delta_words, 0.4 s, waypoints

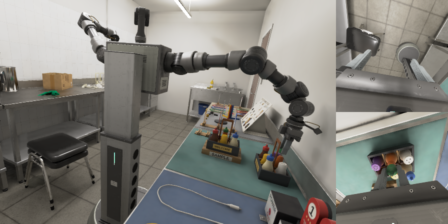R 581 325 709, -8 100 3, -36 0 -93, 28. L -501 75 1578, 0 100 0, 94 0 -34, 110. Base. Camera 462, 3 27 96, 99 -10 0

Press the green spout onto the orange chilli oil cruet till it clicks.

R down 11 away 1 tipaway 0 close 28 L right 0 B500500500
